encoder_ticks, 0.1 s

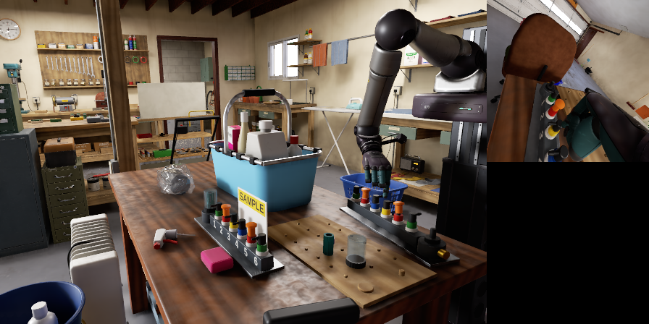R joints -5 79 -32 119 -65 -87 5, 371 6 109, 9 24 -97, 57 78 25, 0, tips 21 44 80, 17 48 125, 6 44 75, -10 40 66, -22 39 60. Torso joints 845. Base. Camera 1165 652 435, -44 -87 -22, -89 45 -3
1992,2946,1684,3406,1314,1063,2109,0,21,44,80,17,48,125,6,44,75,-10,40,66,-22,39,60,845,0,0,2048

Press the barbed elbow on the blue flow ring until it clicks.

2021,2951,1659,3397,1281,1044,2106,0,21,44,80,17,48,125,6,44,75,-10,40,66,-22,39,59,846,0,0,2048
